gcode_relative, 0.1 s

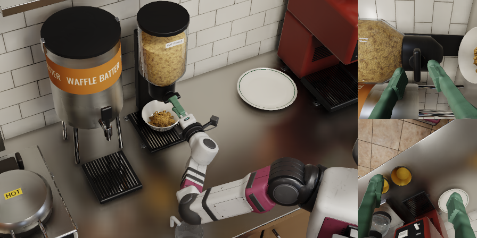R 526 5 445, 0 0 -100, 0 100 0, 100. L 424 610 210, 73 68 0, 20 -21 -96, 34. Camera -866 238 1600, 65 18 -74, 30 -95 3

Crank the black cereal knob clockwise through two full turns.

T1 G91 G1 X0.0 Y0.1 Z0.0
T2 G91 G1 X0.6 Y-0.3 Z-0.5 A-8.3 B-7.9 C0.6 S34.4
